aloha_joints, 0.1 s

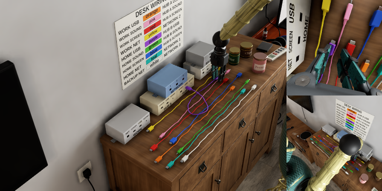R joints 148 9 5 115 -18 -35 106, 670 -230 34, 0 0 -100, -100 2 0, 28. Torso joints 559. Camera -136 1241 1211, 54 -57 -62, -76 -65 -6
[2.575, 0.155, 0.094, 2.003, -0.319, -0.606, 1.852, 0.25, 0.559]

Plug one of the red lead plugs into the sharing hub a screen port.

[2.611, 0.163, 0.088, 2.029, -0.320, -0.616, 1.840, 0.45, 0.559]
